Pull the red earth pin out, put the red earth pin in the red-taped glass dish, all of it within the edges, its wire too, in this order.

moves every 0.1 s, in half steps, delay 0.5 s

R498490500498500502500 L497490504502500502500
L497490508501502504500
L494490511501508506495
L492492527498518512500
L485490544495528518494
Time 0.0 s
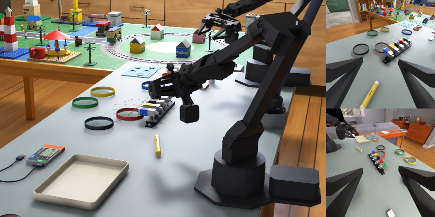C520 R538608731436543436427493569066 L498623623455547576586501550066

L482488564490542529500
L482490578487552534495
L483492586484558538500
L481494590484562538495
L479496590484562538500
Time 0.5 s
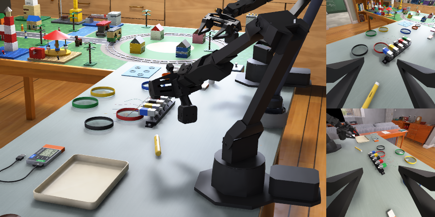C520 R538608731436542436427494568066 L498624626459547578590506544056

L477498586484562538495
L476498583484562540500
L476498581484562540495
L474498581484564540500
L470500582484562540495
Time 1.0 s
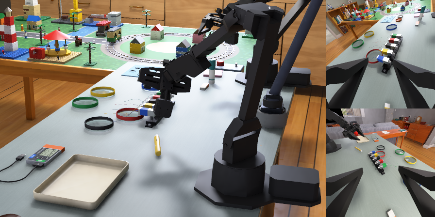C520 R538608731436542436427494568066 L495625642480549585595531505046

L470504582484562540500
L474508583484562540495
L478510584484564540500
L478514584484564540496
L476516581484564540500
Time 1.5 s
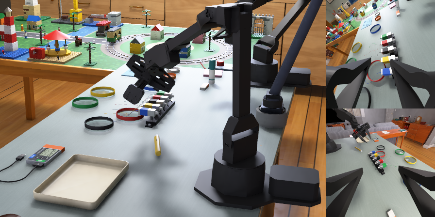C520 R538608731436542436427494568066 L491627658503557582577551461031

L474518577484562540500
L477518571484560538500
L484520566485558536500
L491520559487552534500
L498518554489546531500
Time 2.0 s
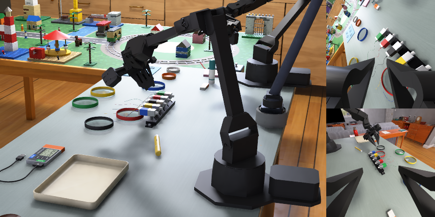C520 R538608731436542436427494568066 L487632672519568571542559431022

L501514545492538525500
L503510535495532521500
L500504524498524516500
L498494516498516512500
L497488510501510508500
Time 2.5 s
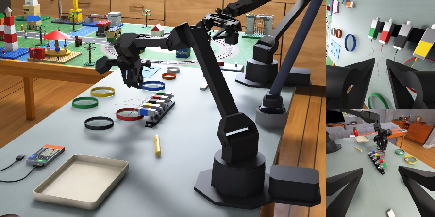C520 R538608731436542436427494568066 L483640686525582551493554416022

L497484508
L499484508
hold
hold
L501480506
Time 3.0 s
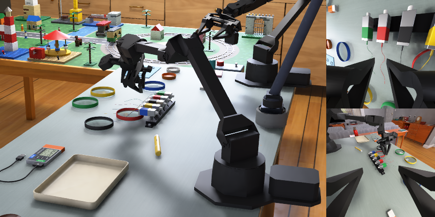C520 R538608731436542436427494568066 L484645690525587543476549416022

hold
L501480506
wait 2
L509490507504502503497
L517500511506502501500
L525510512506504499496
L530510517507504497496
L530506517506504499500
L530506515506504499500
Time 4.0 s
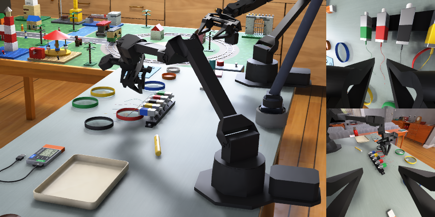C520 R538608731436542436427494568066 L484645690525587542474548416022

L524506514
L518500513
L511494510506502501500
L507492507
L503488507504502501500
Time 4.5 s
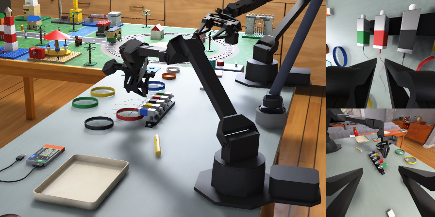C520 R538608731436542436427494568066 L488650691527586543473549417015

hold
L501484506
L501484506
hold
hold
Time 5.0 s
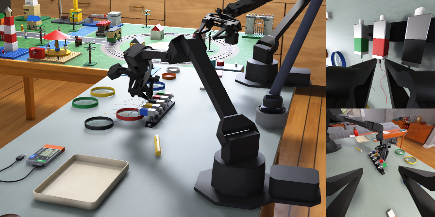C520 R538608731436542436427494568066 L492653692529586543472551418015

L497478508504500501485
L493474507
L493472509
L489476504504498503500
L478476501503496505500
L464474495505494505500
L447472492505492507500
L431470490
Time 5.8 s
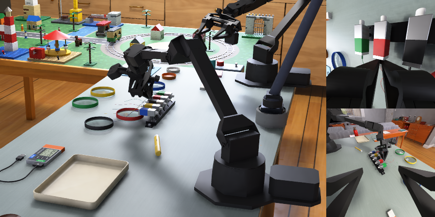C520 R538608731436542436427494568066 L492653693529585543472550418002

L417470488505490509500
L407470484505486509500
L402472479
L420478482503488505500
L458482496
hold
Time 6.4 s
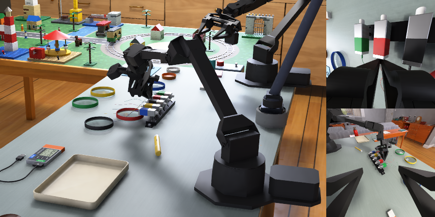C520 R538608731436542436427494568066 L491653693529586542472550418002

hold
hold
L497454504505502505500
L496426499503506507500
L495384493505508509500
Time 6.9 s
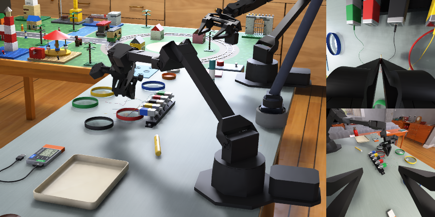C520 R538608731436542436427494568066 L476652689523586544477549416002

L494344487505510509500
L496320473506512511500
L496306457508512513500
L500320431510512514500
L505346410510512514500
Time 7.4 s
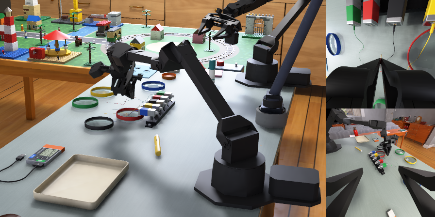C520 R538608731436542436427494568066 L476649688524587542475548416002

L509392396508510513500
L512436395506506511500
L511464415505504509500
L507474438
L505470466505502505500
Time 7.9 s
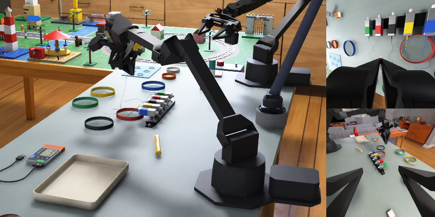C520 R538608731436542436427494568066 L477626681525588540467546418002

L502466484
hold
hold
hold
hold
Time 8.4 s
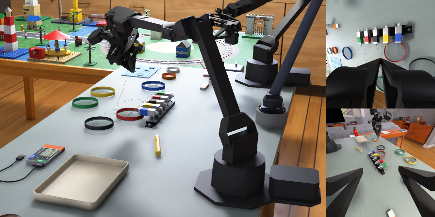C520 R538608731436542436427494568066 L478621663524589538461545420002

hold
hold
hold
hold
hold
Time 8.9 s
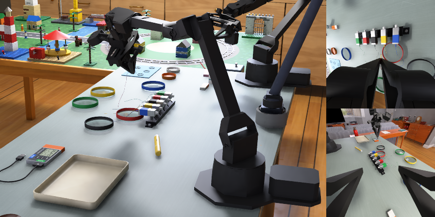C520 R538608731436542436427494568066 L478621662525589538461545420002

hold
hold
hold
hold
hold
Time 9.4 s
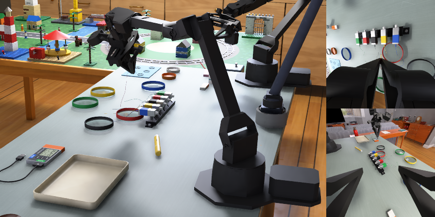C520 R538608731436542436427494568066 L478621662525589538461545420002

hold
hold
hold
hold
hold
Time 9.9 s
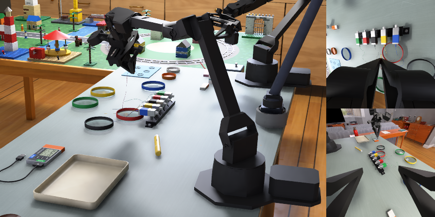C520 R538608731436542436427494568066 L478621662525589538461545420002

hold
hold
hold
hold
hold
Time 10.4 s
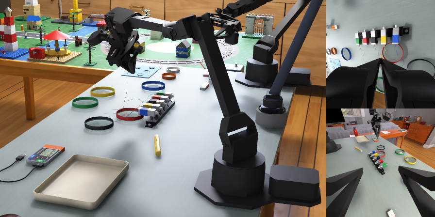C520 R538608731436542436427494568066 L478621662525589538461545420002

hold
hold
hold
L504472499507500507500
L507486497
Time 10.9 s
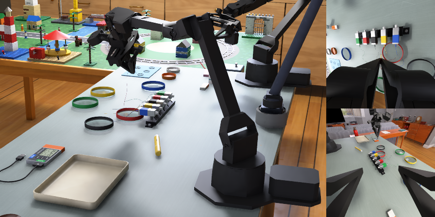C520 R538608731436542436427494568066 L478621662525589538461545420002

L508508499503500507500
L510526503501500506500
L507540509
L504550513499502506500
L498558514
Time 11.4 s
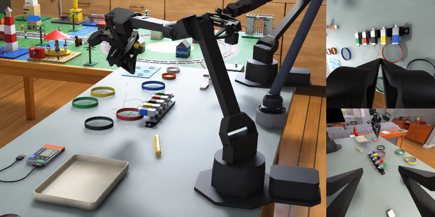C520 R538608731436542436427494568066 L478622662525589538461545420002

L492566513497502506500
L484564514
L478560515499500506500
L473556516499500506500
L469548518499500506500
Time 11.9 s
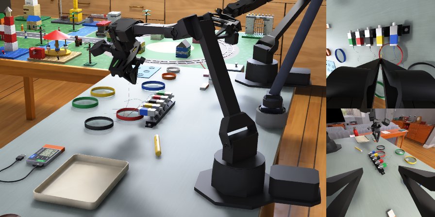C520 R538608731436542436427494568066 L479633663522590536460543419002

L469536518
L473526516
L480514513503500507500
L484504512
hold
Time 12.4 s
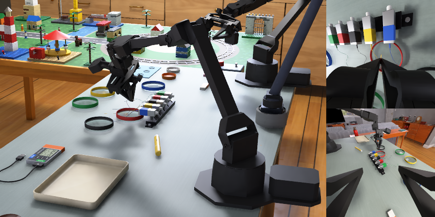C520 R538608731436542436427494568066 L476648665521592533459539418002

hold
L493486509
hold
L493486509
L496496514
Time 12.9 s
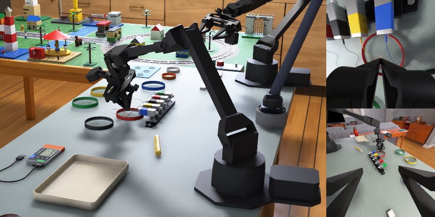C520 R538608731436542436427494568066 L474654666520592532459538417002

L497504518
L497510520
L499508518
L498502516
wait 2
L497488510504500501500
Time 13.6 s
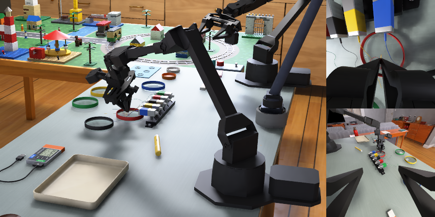C520 R538608731436542436427494568066 L473656666520593532459538417002

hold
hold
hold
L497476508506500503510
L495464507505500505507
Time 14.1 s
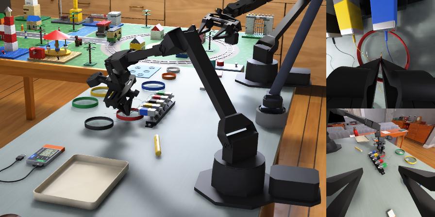C520 R538608731436542436427494568066 L474659668519593533458538417002

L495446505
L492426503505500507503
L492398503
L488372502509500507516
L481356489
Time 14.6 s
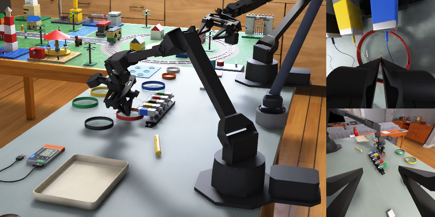C520 R538608731436542436427494568066 L474659668520592533459538417007

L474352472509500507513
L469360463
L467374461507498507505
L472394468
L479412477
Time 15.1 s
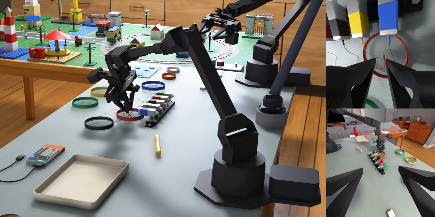C520 R538608731436542436427494568066 L474651667521593532459538417026

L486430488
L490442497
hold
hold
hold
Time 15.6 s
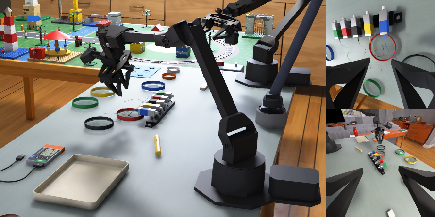C520 R538608731436542436427494568066 L470635660521593531459537417040

hold
hold
hold
hold
hold
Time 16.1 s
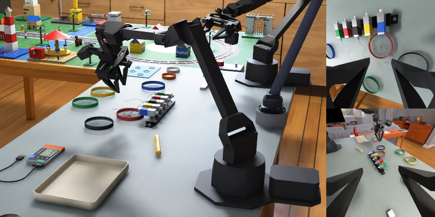C520 R538608731436542436427494568066 L469633658521593531460537417040

hold
hold
hold
hold
hold
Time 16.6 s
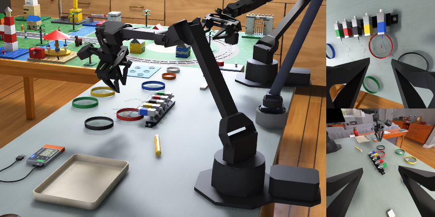C520 R538608731436542436427494568066 L469633658521593531460537417040

hold
hold
hold
hold
hold
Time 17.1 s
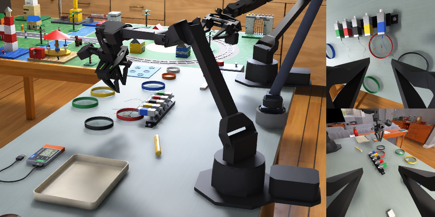C520 R538608731436542436427494568066 L469633658521593531460537417040

hold
hold
hold
hold
hold
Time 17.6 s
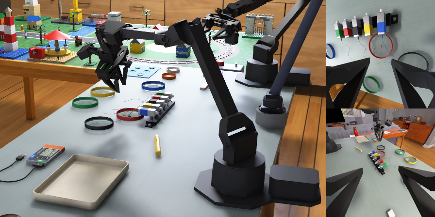C520 R538608731436542436427494568066 L469633658521593531460537417040

hold
hold
hold
hold
hold
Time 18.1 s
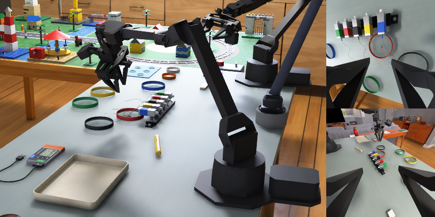C520 R538608731436542436427494568066 L469633658521593531460537417040

hold
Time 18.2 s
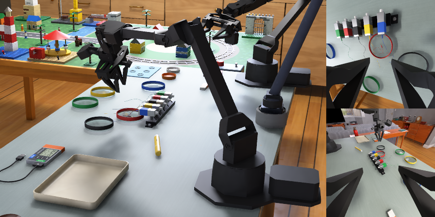C520 R538608731436542436427494568066 L469633658521593531460537417040

hold
hold
hold
hold
hold
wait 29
done
